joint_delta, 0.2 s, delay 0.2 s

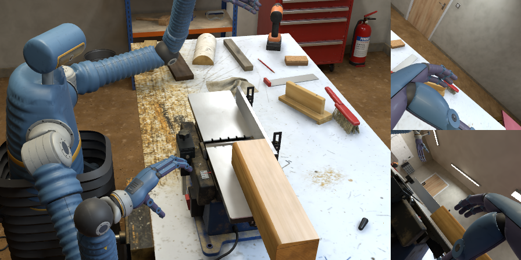R joints 30 43 61 127 101 -93 -13, 405 -589 241, 71 35 -61, 47 40 79, 116, tips 15 -27 139, 23 111 142, 6 111 142, -11 112 137. L joints 94 30 -30 105 55 -92 126, 760 112 482, 46 -86 -22, -80 -51 33, 116, tips 15 27 139, 23 -111 142, 6 -111 142, -11 -112 137. Torso joints 238. Camera 317 -1526 1037, 13 83 -55, 99 -16 0

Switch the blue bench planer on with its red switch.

R467502481497570457354500 L501500500500500499500500
